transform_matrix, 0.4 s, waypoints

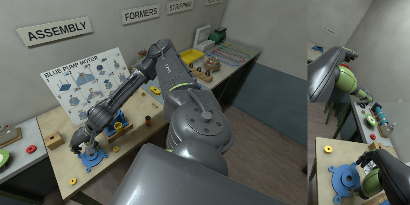R 414 -187 885, 0 0 -100, 88 47 0, 62, tips 15 9 124, 24 85 125, 6 86 125, -10 40 66, -21 39 60. L 434 336 1411, 95 -26 -16, -30 -91 -29, 96, tips 15 12 123, 21 -106 124, 4 -106 125, -13 -107 122, -28 -104 102. Base. Head -65 45. Camera 56 -73 1428, 30 -64 -71, -91 -43 0
right matrix: -0.475 0.880 0.003 0.414 0.880 0.475 0.003 -0.187 0.001 0.004 -1.000 0.885; gripper: 0.062; thumb: 0.015 0.009 0.124; index: 0.024 0.085 0.125; middle: 0.006 0.086 0.125; ring: -0.010 0.040 0.066; little: -0.021 0.039 0.060
left matrix: 0.067 -0.300 0.952 0.434 -0.324 -0.909 -0.264 0.336 0.944 -0.290 -0.158 1.411; gripper: 0.096; thumb: 0.015 0.012 0.123; index: 0.021 -0.106 0.124; middle: 0.004 -0.106 0.125; ring: -0.013 -0.107 0.122; little: -0.028 -0.104 0.102
base: 0.000 0.000 0.000
head: -1.131 0.792

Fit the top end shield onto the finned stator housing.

right matrix: -0.475 0.880 0.003 0.412 0.880 0.475 0.003 -0.187 0.001 0.004 -1.000 0.843; index: 0.024 0.085 0.126; ring: -0.010 0.041 0.066
left matrix: 0.066 -0.300 0.952 0.434 -0.324 -0.909 -0.263 0.336 0.944 -0.291 -0.157 1.411
